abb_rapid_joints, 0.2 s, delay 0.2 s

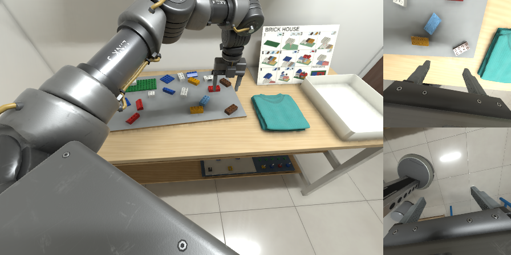R joints 160 65 -135 143 -84 32 121, 308 -410 286, 0 0 -100, 61 -79 0, 110. L joints 106 11 -123 55 -74 30 -15, 662 219 176, 1 0 -100, 50 -86 0, 79. Torso joints 736. Base. Head 32 51. Camera 109 40 607, 54 33 -78, 53 -85 0
T_ROB_R: MoveAbsJ [160.0,65.0,-134.6,142.5,-83.8,32.2,120.7], vmax, fine, tool0;
T_ROB_R: g_MoveTo 109.7;
T_ROB_L: MoveAbsJ [106.1,10.6,-123.2,55.1,-73.7,29.9,-15.5], vmax, fine, tool0;
T_ROB_L: g_MoveTo 79.4;
Set_torso [735.9];
Set_base [0.0,0.0,0.0];
Set_head [32.0,51.1];

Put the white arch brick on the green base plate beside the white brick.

T_ROB_R: MoveAbsJ [159.6,64.6,-134.5,142.3,-83.5,32.1,120.8], vmax, fine, tool0;
T_ROB_L: MoveAbsJ [105.9,10.6,-123.3,54.8,-73.6,30.1,-15.7], vmax, fine, tool0;
Set_base [91.7,3.4,4.2];
